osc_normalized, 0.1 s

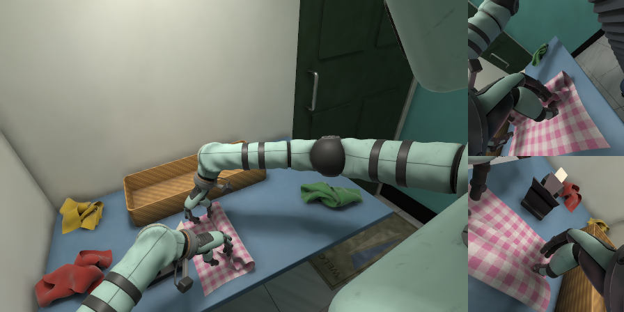R 567 116 820, -4 -19 -98, 19 96 -20, 22, tips 13 22 104, 18 57 105, 4 57 105. L 423 130 820, 3 -19 -98, -17 97 -19, 22, tips 13 -22 104, 18 -57 105, 4 -57 105. Base. Camera 64 246 1370, 74 -37 -56, -49 -87 -8

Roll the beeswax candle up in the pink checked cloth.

[0.003, 0.024, 0.002, 0.040, -0.006, -0.019, 0.43, 0.000, 0.000, 0.000, 0.000, 0.000, 0.000, 0.000, 0.000, 0.000, -0.003, 0.024, -0.002, 0.041, 0.014, 0.045, 0.45, 0.000, 0.000, 0.000, 0.000, 0.000, 0.000, 0.000, 0.000, 0.000, 0.000, 0.000, 0.000]
